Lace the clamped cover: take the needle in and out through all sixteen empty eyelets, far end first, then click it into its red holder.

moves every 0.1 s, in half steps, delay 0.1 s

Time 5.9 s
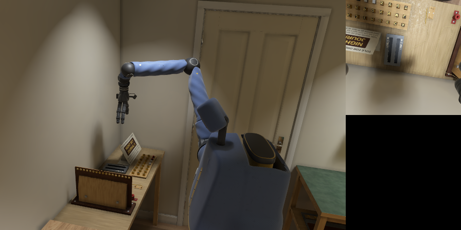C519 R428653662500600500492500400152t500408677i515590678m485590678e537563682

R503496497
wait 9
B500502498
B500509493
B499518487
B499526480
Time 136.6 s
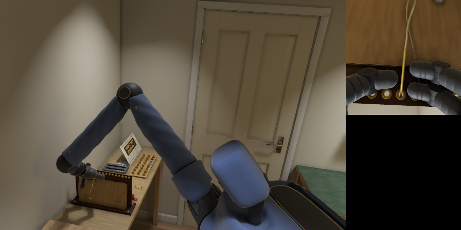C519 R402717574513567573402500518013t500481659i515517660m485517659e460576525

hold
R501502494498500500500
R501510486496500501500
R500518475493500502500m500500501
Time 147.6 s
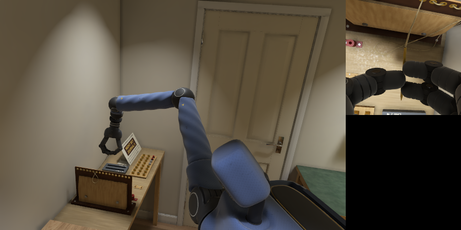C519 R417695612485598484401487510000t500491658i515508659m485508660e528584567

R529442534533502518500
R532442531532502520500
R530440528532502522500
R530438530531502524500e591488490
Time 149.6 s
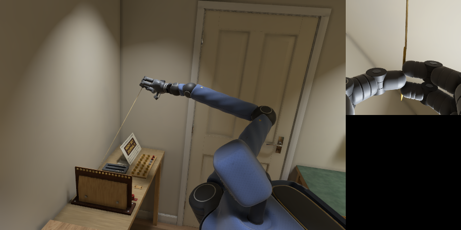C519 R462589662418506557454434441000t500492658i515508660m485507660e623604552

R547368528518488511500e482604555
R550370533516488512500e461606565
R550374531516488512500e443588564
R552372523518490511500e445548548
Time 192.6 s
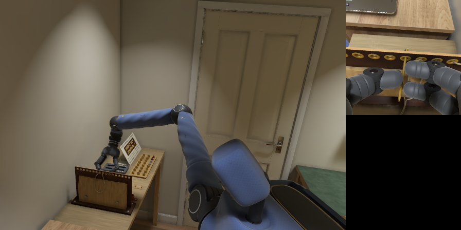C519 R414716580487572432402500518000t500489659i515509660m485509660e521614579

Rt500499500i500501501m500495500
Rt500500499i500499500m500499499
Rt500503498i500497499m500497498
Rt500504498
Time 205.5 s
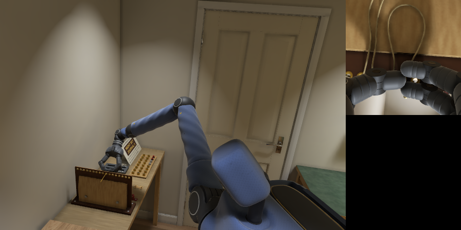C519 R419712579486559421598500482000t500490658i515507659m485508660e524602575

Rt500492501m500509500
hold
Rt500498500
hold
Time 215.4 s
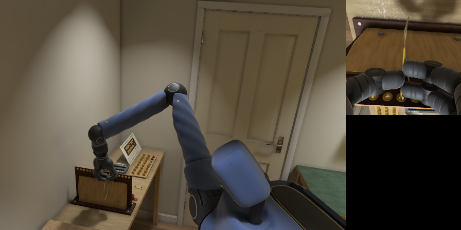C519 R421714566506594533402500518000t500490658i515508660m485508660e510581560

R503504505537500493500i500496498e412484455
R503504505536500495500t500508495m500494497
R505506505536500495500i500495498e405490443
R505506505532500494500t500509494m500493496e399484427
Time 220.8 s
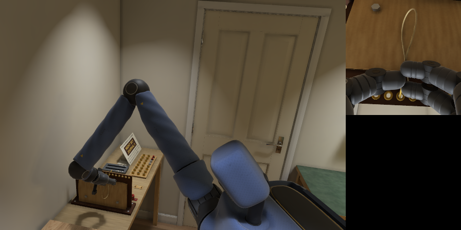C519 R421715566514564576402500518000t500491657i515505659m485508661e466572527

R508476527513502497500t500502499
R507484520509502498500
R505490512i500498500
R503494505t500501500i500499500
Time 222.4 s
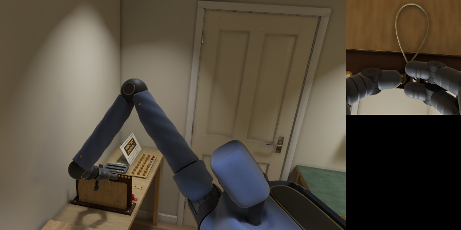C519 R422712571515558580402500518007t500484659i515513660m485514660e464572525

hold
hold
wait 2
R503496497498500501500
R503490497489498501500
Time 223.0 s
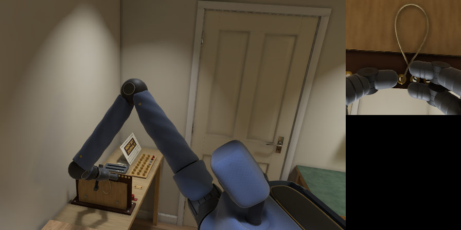C519 R422712570515559579402500518013t500482659i515517660m485517660e465571525

R505480497481498503500e557484537
R507472498474500506500e576468533
R506470493468500506500e586458526
R503468495463500507500e591460525
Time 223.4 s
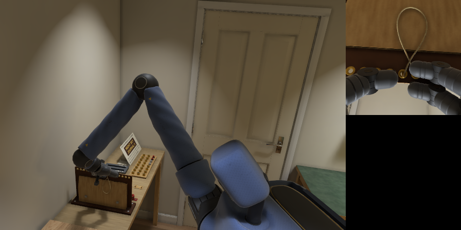C519 R422708570512573567402500518013t500482659i515517660m485517660e481563531

R503470497461500507500e595478542
R503478505461500507500e596502561
R503486511463500507500
R505490514463500507500
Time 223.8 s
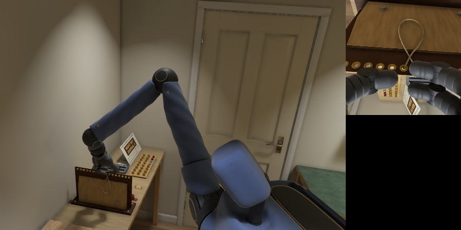C519 R422704570508589544402500518013t500482659i515517660m485517660e502561541

R505490512463502507500
R503488511463500507500
R503490511463500507500
R505490514463500507500
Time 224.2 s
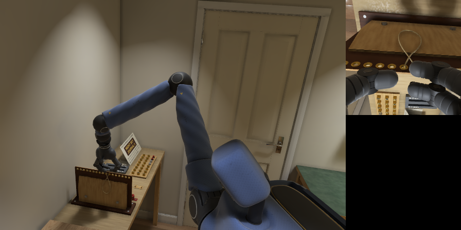C519 R423703572503598518402500518013t500482659i515517660m485517660e519567553

R507492514463500507500
R504494516463500507500e538542538
R504498516465500508500
R506500516465500508500
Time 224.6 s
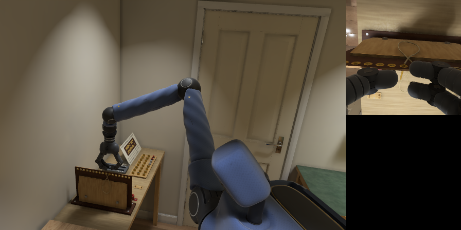C519 R423703575498600491402500518013t500482659i515517660m485517660e528575561

R506502516463500507500
R506502518463500507500
R506504516464500505500
R505510514464500505500
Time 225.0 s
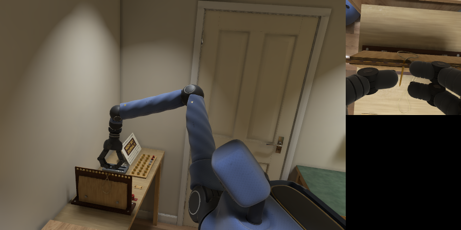C519 R424704578493593464402500518013t500482659i515517660m485517660e532585568

R503520511463500507500
R504532509463500507500
R502542507466500506500
R501542502470500505500
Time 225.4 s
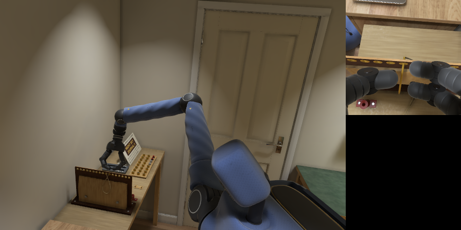C519 R424710580489580440402500518013t500482659i515517660m485517660e531600575

R502532500476500504500
R502516499487500503500
hold
hold
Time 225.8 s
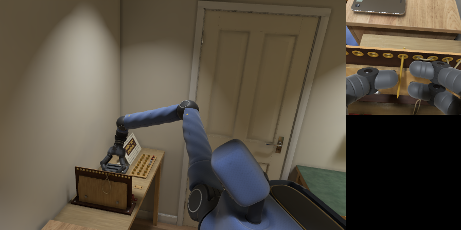C519 R423715580488572432402500518013t500482659i515517660m485517660e530607578

hold
hold
hold
R502498499
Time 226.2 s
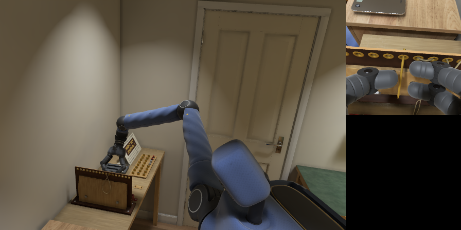C519 R423715580488572432402500518013t500482659i515517660m485517660e530607578

R502498499
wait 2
R504502491t500505500i500495500m500496500
R506506485t500506500m500495500
R505504489i500494500m500495500
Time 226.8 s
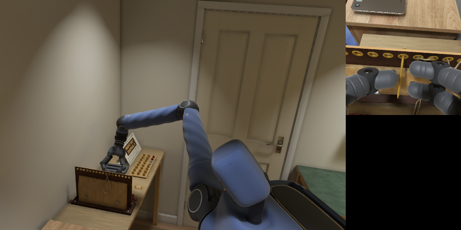C519 R424716580488572432402500518011t500483659i515516660m485516660e530607578

R503498495t500504500i500494500m500495500
Rt500503500i500495500m500495500
Rt500504500i500498500m500495500
Rt500499500i500500499m500495500
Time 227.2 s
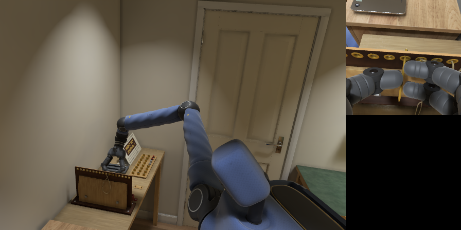C519 R424716579488572432402500518000t500488659i515509661m485510660e531608578

Rm500495500
Rt500503498i500497499m500498499
Ri500496499
R503496497502500500500m500500499
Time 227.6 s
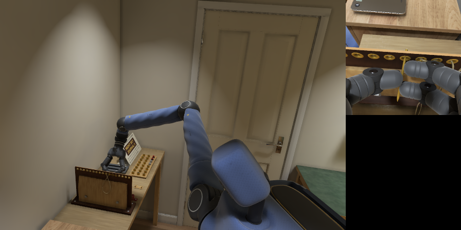C519 R424716579488572432402500518000t500489659i515509660m485506660e531608578

R503496497506500500500m500498498
R504500501511500499500
R506502510511500499500
R508508518511500499500
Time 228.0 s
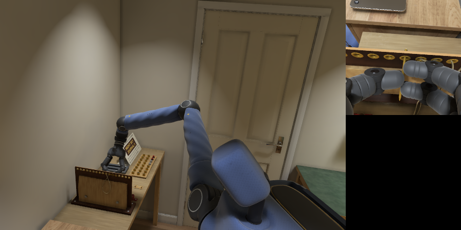C519 R424717579488576436402500518000t500490659i515509660m485507660e531606578

R510512527511500499500
R513500538515498499500
R519482548521496499500e476458480
R525454556530494497500t500503498i500498498m500497498e480430466
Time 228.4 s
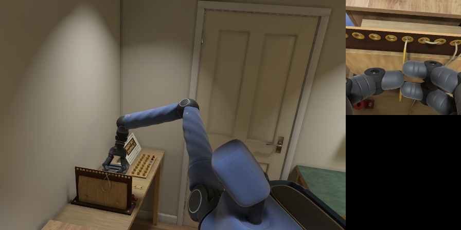C519 R426718587490581443401499517000t500490659i515508660m485507660e529600575

R532428564538494497500t500504498i500497498m500496498e488414456
R534408570546494505500e518406453
R532400572552492513500t500505497i500496498e547408452
R528398569552492521500m500495497e575418455
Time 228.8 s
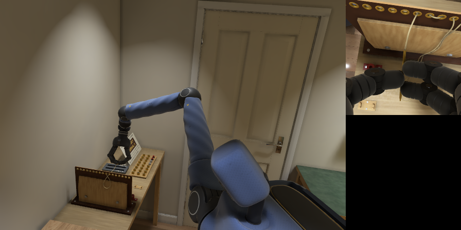C519 R432704603490594468401493512000t500490659i515508660m485507660e535579564

R525400566550494531500t500506497i500495498e602440462
R521406563549494537500t500506496
R518412558546494538500t500507496i500495497m500494496
R517414556545494542500
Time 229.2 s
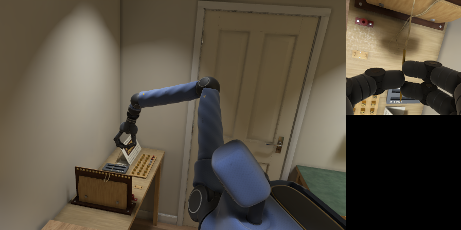C519 R436683618469595503405469499000t500490658i515507660m485507660e560569556

R517412558547494545500t500504498i500497498m500496498
R519404564551492550500t500502499i500498499m500497498e634534490
R519398566553492550500
R520396569553492552500
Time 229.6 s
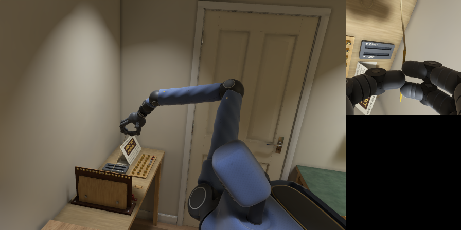C519 R439663632439573530421443478000t500491658i515507660m485507660e588573553

R522394567551492550500
R528390563545492544500e590584510
R532382553538490538500e568570507
R538374545530490528500
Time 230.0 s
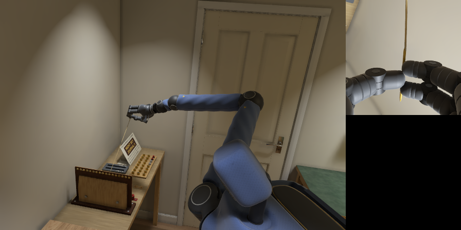C519 R444639647418536545444433452000t500491658i515507660m485507660e609587552

R544368538523490522500
R548366532518490519500e542556506
R550364531517490516500e538568514
R550368531515490514500e525562516
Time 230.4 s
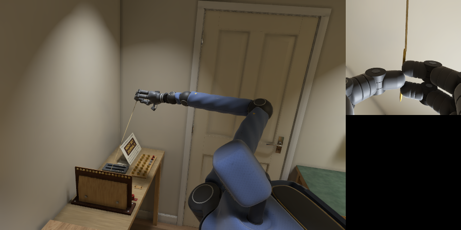C519 R454610656411516543458434438000t500491658i515507660m485507660e619596551

R548368532515490514500e511542515
R548368531515492514500
R547368528515492514500e493546527
R549366529515490514500e483588551
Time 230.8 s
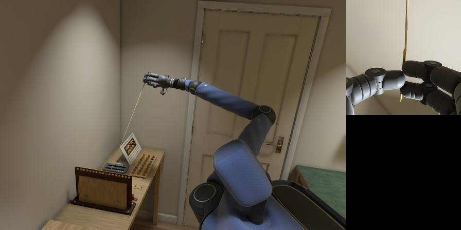C519 R465582664407503538469438428000t500491658i515507660m485507660e621603553

R550368533515490514500e463602567
R550370531515492514500e453562554
R554370522515492514500e457510531
R562368509516492512500
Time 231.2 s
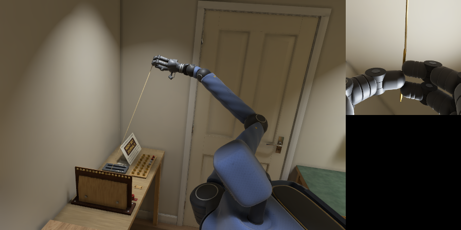C519 R476553671405490530481443420000t500491658i515507660m485507660e615614562

R568372500514492512500
R575378498513492514500t500501500i500497498
R579382497513492514500
R581382496511492513500
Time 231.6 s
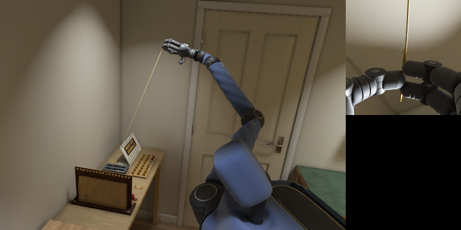C519 R492526672405479522491451413000t500491658i515507660m485507660e611606561

R581380489511492513500
R582380485513492514500
R578386486514492512500
R568400490512492511500
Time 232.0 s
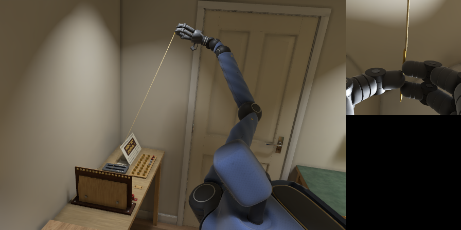C519 R511501670406470514500458409000t500491658i515507660m485507660e603594560

R551420492508494510500
R536444495506496508500
R520464495
R507482496
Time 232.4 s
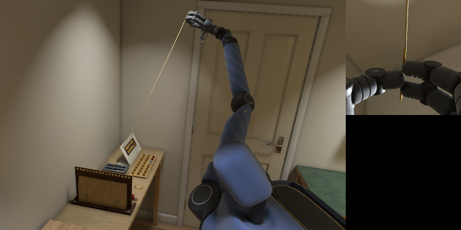C519 R522485670407465508506464407000t500490658i515507660m485507660e592585559

hold
hold
hold
hold
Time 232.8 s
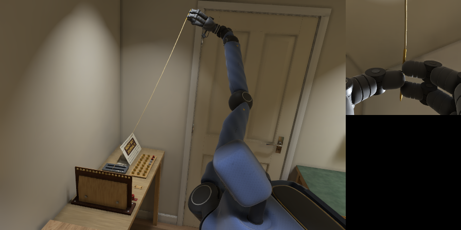C519 R523484670407464508506464407000t500490658i515507660m485507660e592585560

hold
hold
hold
R484508488503498497500
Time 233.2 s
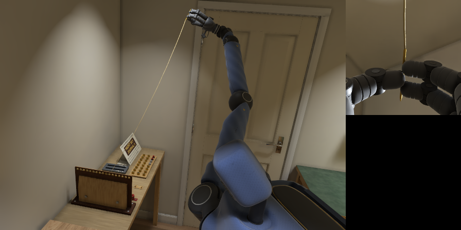C519 R522484670407464508506464407000t500490658i515507660m485507660e592585560

R470520480504498493500
R450538471504498484500
R435552463506498477500
R415566454510496469500
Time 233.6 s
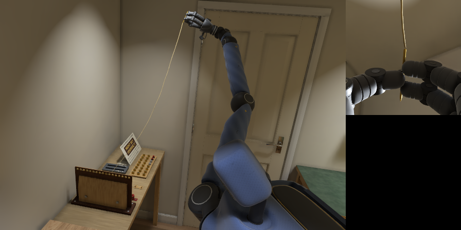C519 R515491666404471506505466406000t500490658i515507660m485507660e598587558

R400578446511494466500
R396584445511494464500i500497497
R396586447512494462500
R396586447512496462500
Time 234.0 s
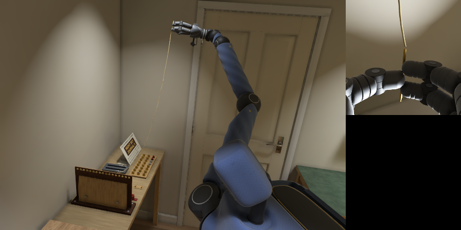C519 R494509656400494501500473404000t500490658i515508660m485507660e602584554

R394584447512496462500
R398582446512494462500m500496498e467442473
R394584445510494461500
R394584447511496464500
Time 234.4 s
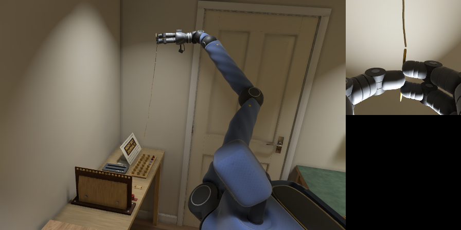C519 R472529645402521499497481402000t500490658i515508660m485507660e599572547

R394586447511496464500
R398584448511494464500e426444484
R396586447512494462500e414448489
R396584447511496464500e408452489
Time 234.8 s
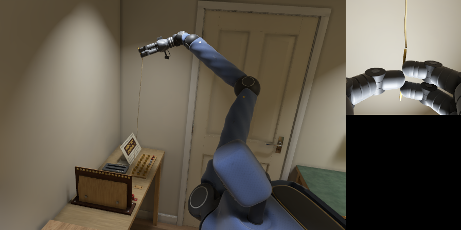C519 R450549634411546498497491400000t500490658i515508660m485507660e586559541

R398586448511494464500e401452486
R409594453511490466500
R424602458512484470500
R444614468513478472500
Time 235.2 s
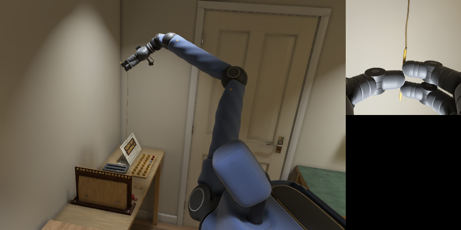C519 R430570624426568498502499400000t500490658i515508660m485507660e568550537

R461624474512472476500
R474630479512466478500
R482636481512462478500m500496497
R482636481511462480500
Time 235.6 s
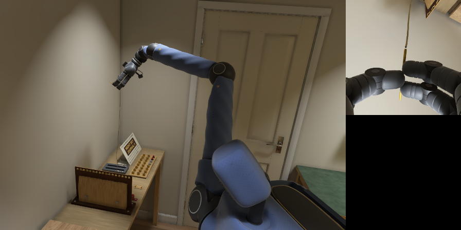C519 R421599619441580490525506404000t500490658i515508660m485507660e555549538

R480636481513462481500
R482636481514462479500i500496497
R482636481512462478500t500502500
R480638481511462480500t500503499i500495497
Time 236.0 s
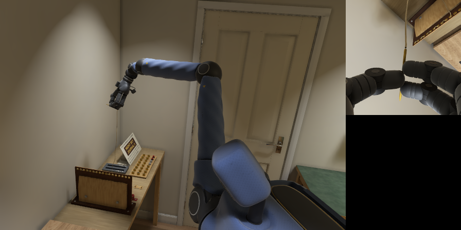C519 R417630615458589483553508416000t500490658i515508660m485507660e538549539

R482636481513464481500m500495496
R489630479513464483500
R496622474510466484500
R508614467507468487500t500505498i500494496m500494496e417520496
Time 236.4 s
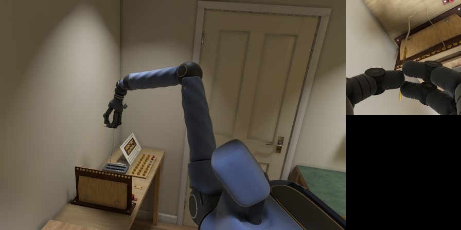C519 R414660611477595481576506435000t500490658i515508660m485507660e517552538

R517602463506472491500
R529590460505474495500i500493496m500493495
R533584457502476499500
R536584455500476498500t500502500i500495497m500495497
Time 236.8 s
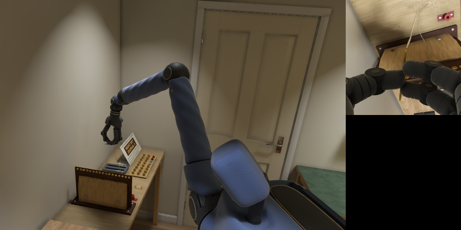C519 R418683603487597481588503453000t500490658i515508660m485507660e508552535

R536584455500476498500
R536584453500476498500
R534580455502476499500
R533572459503480497500
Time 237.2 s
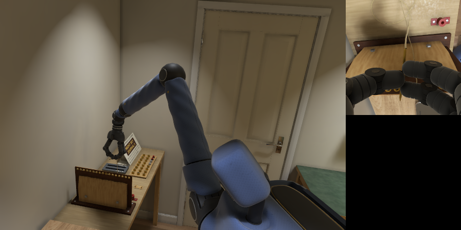C519 R425702594492598480595502470000t500490659i515508660m485507660e502554534

R529560466501484496500
R520542476500488498500e468520506
R514526485500490500500i500496497e474518506
R508508492
